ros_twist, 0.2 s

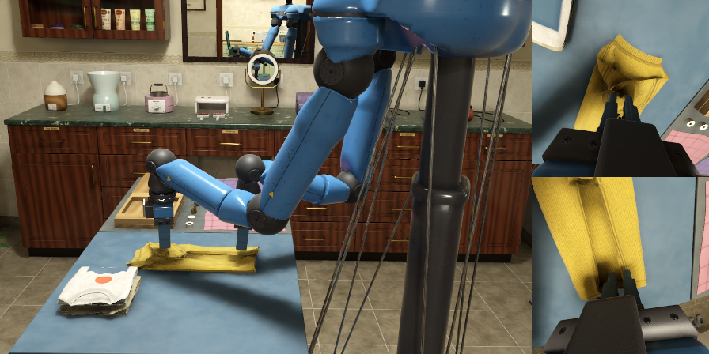R 367 0 47, 14 -12 -98, 28 -95 15, 14. L 554 86 59, 5 -9 -99, 50 -86 11, 14. Base. Camera -102 1226 644, 30 -91 -30, -95 -32 2

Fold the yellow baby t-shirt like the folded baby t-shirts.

right_twist: {linear: {x: 0.000, y: 0.000, z: 0.000}, angular: {x: 0.00, y: 0.00, z: 0.00}}
right_gripper: {position: 0.014}
left_twist: {linear: {x: 0.012, y: 0.031, z: -0.078}, angular: {x: 0.00, y: 0.00, z: 0.00}}
left_gripper: {position: 0.014}
cmd_vel: {linear: {x: 0.000, y: 0.000}, angular: {z: 0.00}}
